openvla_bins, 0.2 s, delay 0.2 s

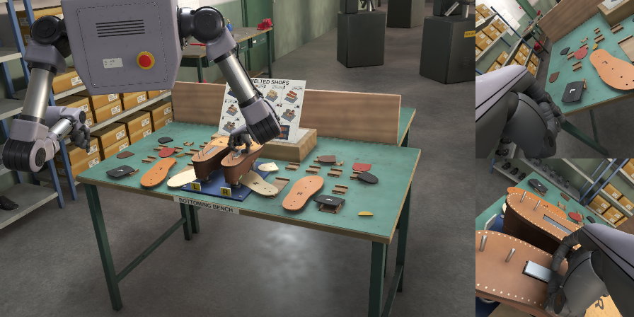R 8 -24 1838, 0 91 41, -80 -24 54, 5, tips 15 31 108, 22 58 110, 5 45 65, -12 41 58, -27 39 53. L -578 -34 1723, 6 84 54, -12 54 -83, 0, tips 21 -44 80, 20 -45 124, 5 -43 75, -11 -40 66, -27 -38 60. Base. Camera 837, -7 -91 -40

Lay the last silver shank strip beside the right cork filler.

128 128 128 128 128 128 0 128 128 128 128 128 128 128 128 128 128 128 128 128 128 128 128 128 128 128 128 128 0 128 128 128 128 128 128 128 128 128 128 128 128 128 128 128 128 128 128
